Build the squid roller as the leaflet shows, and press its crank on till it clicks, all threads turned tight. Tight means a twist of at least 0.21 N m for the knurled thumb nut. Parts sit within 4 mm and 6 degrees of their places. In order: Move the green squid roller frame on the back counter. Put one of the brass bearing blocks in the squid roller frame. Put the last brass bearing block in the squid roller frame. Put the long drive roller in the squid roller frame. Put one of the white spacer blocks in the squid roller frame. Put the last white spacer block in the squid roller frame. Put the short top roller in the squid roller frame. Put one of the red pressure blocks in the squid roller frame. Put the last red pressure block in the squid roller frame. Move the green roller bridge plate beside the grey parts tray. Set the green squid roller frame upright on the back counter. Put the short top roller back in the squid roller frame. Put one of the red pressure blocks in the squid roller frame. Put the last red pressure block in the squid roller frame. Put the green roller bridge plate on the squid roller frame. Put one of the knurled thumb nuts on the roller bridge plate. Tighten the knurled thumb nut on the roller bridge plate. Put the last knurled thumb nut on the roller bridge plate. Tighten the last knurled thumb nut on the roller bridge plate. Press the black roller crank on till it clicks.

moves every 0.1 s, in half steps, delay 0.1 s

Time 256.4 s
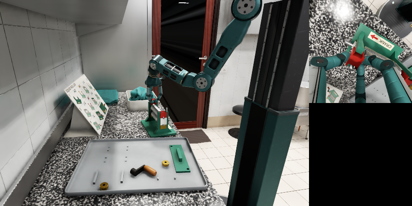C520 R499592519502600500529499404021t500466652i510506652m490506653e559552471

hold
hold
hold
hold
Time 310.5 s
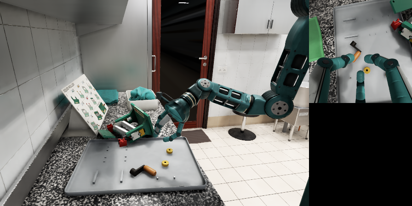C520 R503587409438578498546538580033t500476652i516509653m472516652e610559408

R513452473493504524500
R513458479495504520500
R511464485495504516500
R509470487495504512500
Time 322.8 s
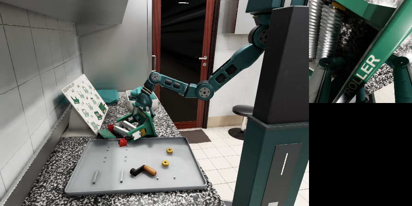C520 R485612491499600500589501546045t500478653i530518653m470517652e564566481

hold
hold
R500500500498500506500i500500499
R500500500495500510500
R502500502495500510500i499500499
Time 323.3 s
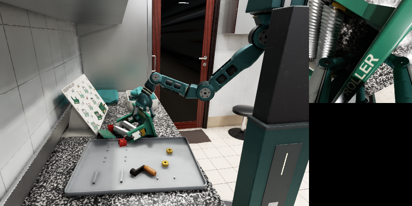C520 R485612491496600499589504546045t500478653i530518652m470518652e564566481

R504498502495500510500
R504500502494500508500i499500500
R506500504496500506500i500500501
R506500504496500506500
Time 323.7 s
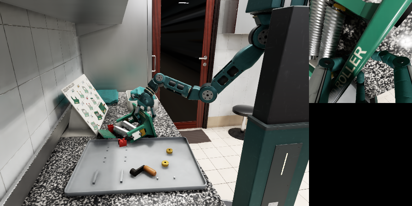C520 R485612491490599495588512546044t500478653i530517652m470517652e568569482

R508500504496500508500t500501499
Rt500503499
Rt500504498
Rt500505499
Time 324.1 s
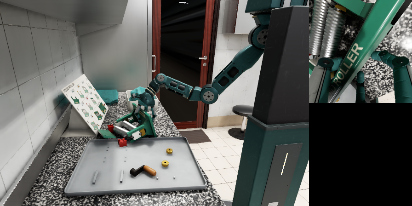C520 R485612491487599494588515546045t500477652i530518653m470517652e570571482

Rt500505499
R508500506496500504500t500505500
R514500507493500512500t500503501
R523502513489502521500t500501501
R531504516484500531500i499499499
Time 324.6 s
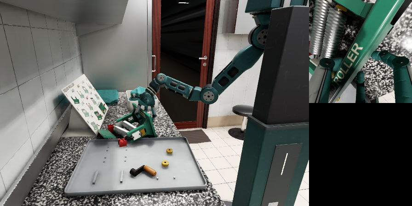C520 R485611491485599492587517546045t500479653i531518653m470518652e571571482

R539506520480500537500t500503499i498499499
R541508522478500541500t500505498i497498499m501499500
R541510522476500543500t500508496i496498499m502499500
R541512520476500543500t500509496i496498499
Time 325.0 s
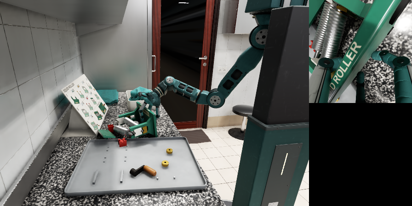C520 R489611493466592483582539543046t500476653i531518652m469518652e582577483

R537514518478500539500t500509496i498499500m501500500
R531518516480500535500t500506499
R527518513482500531500t500502501i500500501m499500500
R521518511485500527500t500498504i501500501
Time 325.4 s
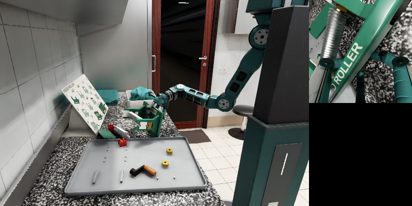C520 R495612496443577471568564536040t500483650i529517652m471517652e594582482

R514518507489500521500t500493505
Rt500490505
R500502500496500504500t500494501
R494494496t500500498i500500499
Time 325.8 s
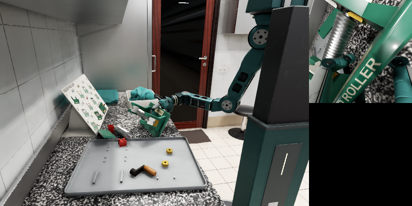C520 R498614498434567466559574531046t500477655i531518653m469518653e598583481

Rt500504497i498499498m503498500
Rt500502497i496498498m506497499
Rt500499498i493496497m509495497
R487482491t500497499i490494497m512493496
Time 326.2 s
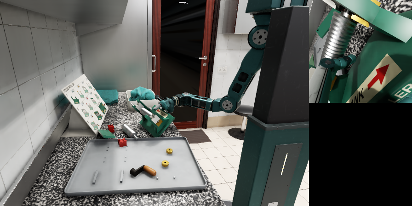C520 R499616498433566466559575530048t500480652i533519653m466519654e599583481

R490482493t500494501i488493496m514492495
hold
R494480496
hold
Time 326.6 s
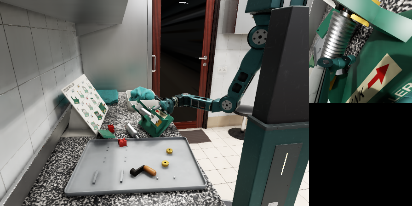C520 R498616498433566466559575530045t500479650i531518652m469518652e598583481

hold
hold
hold
hold
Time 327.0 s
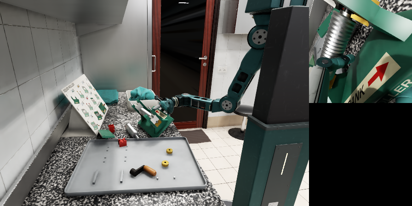C520 R498616498433566465558575530044t500477651i530517652m471517652e598583481

Rt500502502i501501501m499501501
Rt500504503i502501502m498501501
R492478496t500505503i502501503m497502501
R490478495t500502500
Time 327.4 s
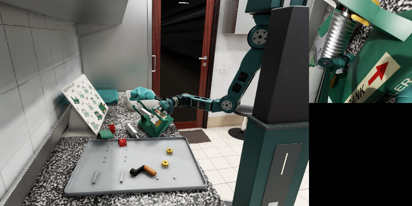C520 R498616498433565465558576530046t500478653i531518653m469518653e598583481

R494474496t500499499i498499501m502499499
R498470498i494497498m506497498
R502466502
R504464502
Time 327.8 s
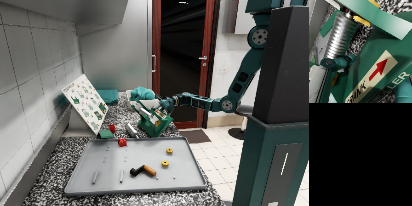C520 R499614498433565465558576530051t500479653i535520655m465520654e599583481

R504464504
R504462504
R504462504
R504460504
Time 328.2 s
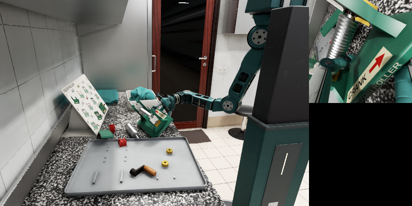C520 R501612499434567466559575530053t500479653i536521655m463521654e600583481

R504462504
R506464504
R508464506
R510464505
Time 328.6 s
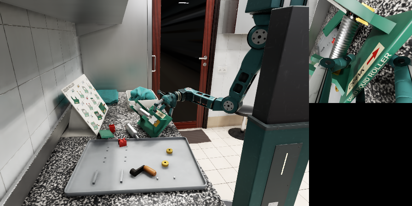C520 R503608500434567466559575530053t500479653i536521655m463521654e601584481

R508466506
R506470504
R504476502
R500482500
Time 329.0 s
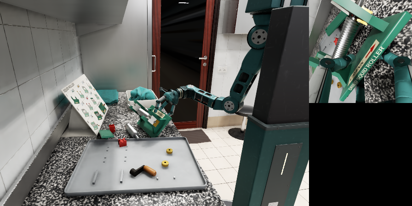C520 R506604501434566466559575530052t500479653i535520654m465520653e602584481

hold
hold
R500488500
R502490500
R504494502
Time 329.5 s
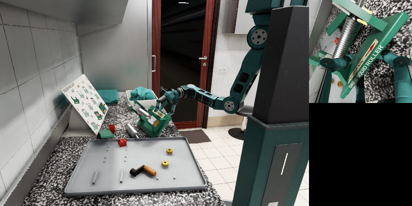C520 R506604502434566466559575530051t500479653i535520654m465520653e602584481

R506494504
R508496504
R508496504
R508496504
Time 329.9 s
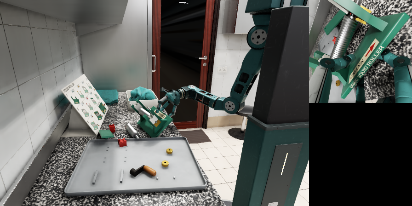C520 R508606503434566466559575530051t500479653i535520654m465520653e603584480

R510490505
R510488505
R508492504
R508494504
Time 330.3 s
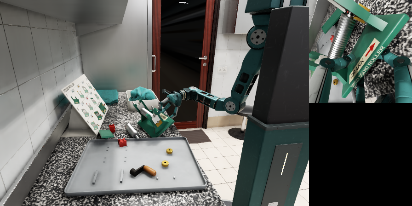C520 R511608504434566466559575530051t500479653i535520654m465520654e604584480

R506494504
R504490502
R504488502
R504488502
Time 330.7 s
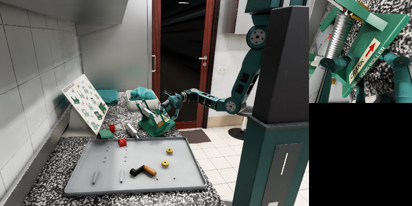C520 R512611505434566465559575530052t500479653i535520654m465520654e605585480

R502488502
hold
hold
hold
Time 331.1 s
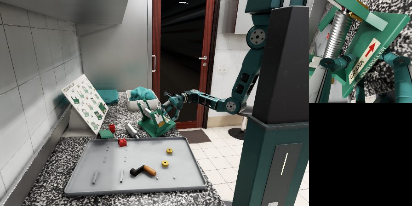C520 R513613505433566465559575530052t500479653i535520654m465520654e605585480

Rt500484499
hold
R498480500
hold
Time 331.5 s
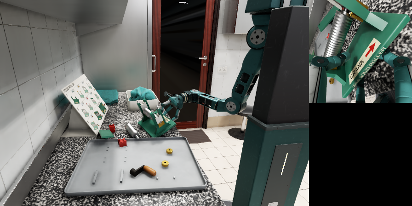C520 R513613505433566465559575530061t500465652i535520654m465520654e605585480

hold
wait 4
R500486500
R500494502
R502500502502500500500
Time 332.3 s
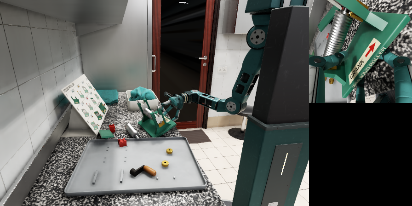C520 R513613505433566466559575530062t500463652i535520654m465520654e606585480

R500500502504500498500
R498502500504498496500
R498502500504498496500
R496500500504498496500
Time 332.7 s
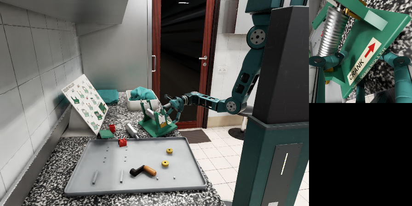C520 R515618506435569466561573531061t500463652i535520654m465520653e606585480

R496498498506498496500
R496494498506498494500
R496490498506500494500
R496484500506500494500
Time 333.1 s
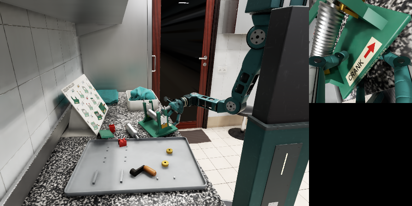C520 R515622506439572468564569533061t500463652i535520654m465520653e605585480

R500480502506498492500
R502480504506498492500
R504480504506500492500
R506480506506500492500
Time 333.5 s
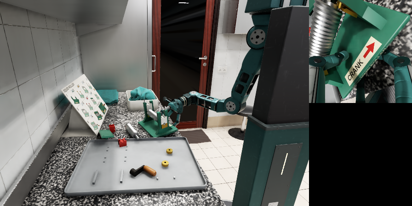C520 R516623506443576470568565535061t500463652i534520654m465520653e605584480

R508480506506500494500
R506480504504500496500
hold
hold
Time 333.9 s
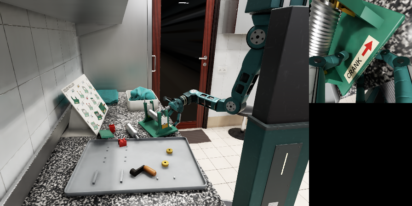C520 R517623507446579472571561536061t500463652i534520654m465520654e605585480

R502482500502498498500
R506482502504498496500
R506482504504500496500
R506484504
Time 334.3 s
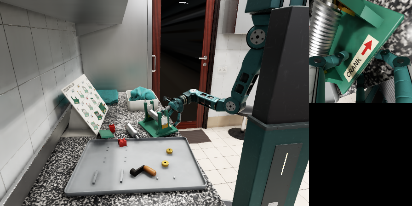C520 R518623507448581472572559537062t500463652i534520654m465520654e605584480

R506484504504500498500
R508486504
R504486502502500498500
R506502500i496497499m503498499
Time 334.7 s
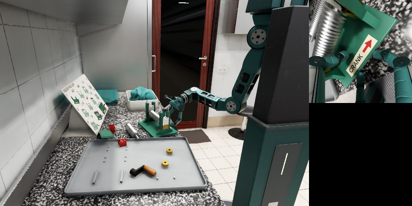C520 R520620509448581474572558538056t500463652i532519654m470518652e605584480

R504518500i498499499m502499500
R508516504
R512512503
R512504503
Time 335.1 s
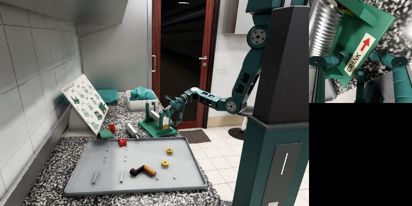C520 R521622509449582474573557538051t500463652i528516652m472516652e605584480

R512498503
R510496505
R506496504
R502498502
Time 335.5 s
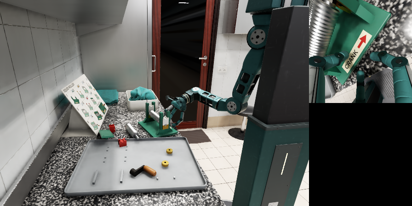C520 R523622510450582474573557538051t500463652i528516652m472516652e606585480

hold
R500500500500500502500
hold
hold
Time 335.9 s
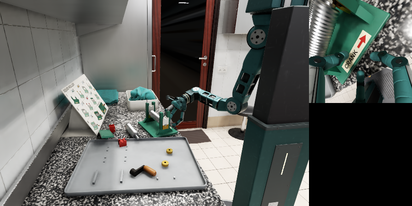C520 R523622510449582474573557538051t500463652i528516652m472516652e606585480

R500480506
R501460512498500500500
R499440516
R497424518498498500500
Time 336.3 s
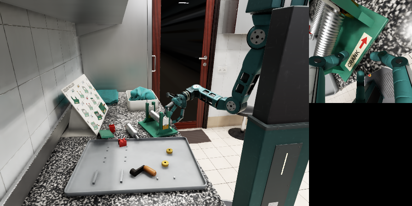C520 R523616511449582473573558537051t500463652i528516652m472516652e606584481

R493408520
R487398521
R487392519500500498500
R487390517498500496500
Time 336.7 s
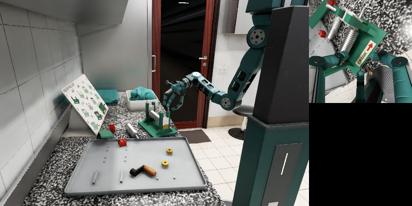C520 R521596516449582473572558538051t500463652i528516652m472516652e601582487

R487400515498502496500
R483418517498502496500
R475446525498502496500
R464476536498504496500
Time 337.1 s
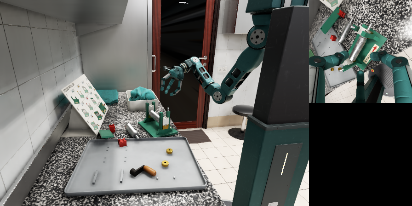C520 R518576520451583472575556536051t500463652i528516652m472516652e593577498

R454512546498506496500
R447542555496506494500
R447570555498506492500
R451588551500504492500
